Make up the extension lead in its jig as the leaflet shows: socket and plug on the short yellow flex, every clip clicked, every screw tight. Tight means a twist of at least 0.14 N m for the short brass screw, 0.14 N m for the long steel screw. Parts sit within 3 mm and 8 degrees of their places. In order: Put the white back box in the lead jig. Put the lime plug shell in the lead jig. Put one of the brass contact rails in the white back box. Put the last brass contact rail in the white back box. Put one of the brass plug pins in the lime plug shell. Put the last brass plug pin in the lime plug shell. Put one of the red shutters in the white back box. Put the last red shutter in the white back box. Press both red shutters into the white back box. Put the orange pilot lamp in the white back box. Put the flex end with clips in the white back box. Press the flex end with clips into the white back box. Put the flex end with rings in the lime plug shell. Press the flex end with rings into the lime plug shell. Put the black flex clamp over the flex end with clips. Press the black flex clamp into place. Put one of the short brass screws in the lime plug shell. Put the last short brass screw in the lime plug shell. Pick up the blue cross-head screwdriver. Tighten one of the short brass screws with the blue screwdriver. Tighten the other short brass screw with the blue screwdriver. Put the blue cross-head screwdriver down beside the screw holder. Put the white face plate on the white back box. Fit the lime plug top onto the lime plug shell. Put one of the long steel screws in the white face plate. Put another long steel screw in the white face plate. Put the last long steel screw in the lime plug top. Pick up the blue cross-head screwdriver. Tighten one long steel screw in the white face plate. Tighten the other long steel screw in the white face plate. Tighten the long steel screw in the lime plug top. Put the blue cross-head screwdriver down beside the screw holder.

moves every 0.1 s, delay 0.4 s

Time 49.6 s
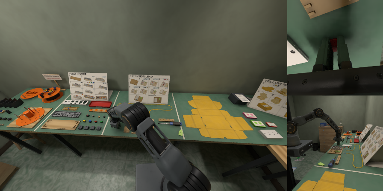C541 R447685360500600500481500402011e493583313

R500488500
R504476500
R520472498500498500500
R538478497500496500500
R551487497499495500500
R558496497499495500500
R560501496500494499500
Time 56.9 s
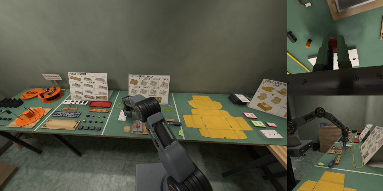C541 R473677382500600500486500401011e509576320

R514501488500498499500
hold
hold
hold
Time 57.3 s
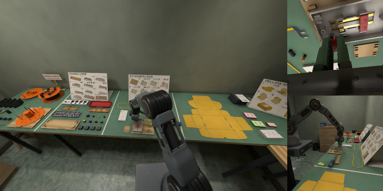C541 R488675369499600500495500400011e516565315

R500505500
R500510500
R500510501
R500506500
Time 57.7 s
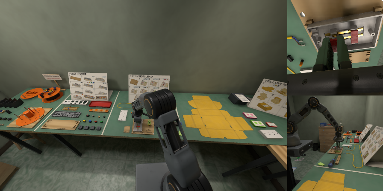C541 R491675367500600500496500400011e517564314

R501503500
hold
hold
hold
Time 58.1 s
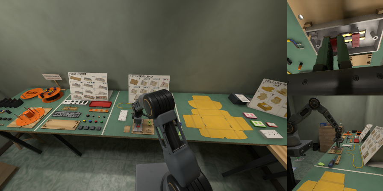C541 R491678368500600500496500400011e516566316

R500500500500500500510
R500500500500500500507
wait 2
R500499500
R497494500
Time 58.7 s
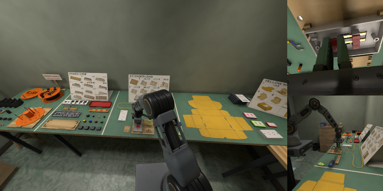C541 R491679368500600500496500400011e516566316

R494488501
R489487501
R486491500
R490496500
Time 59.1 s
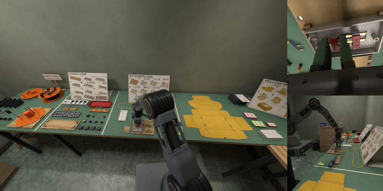C541 R491678367500600500496500400018e516566316

hold
R500500500
hold
R501501499500500500507
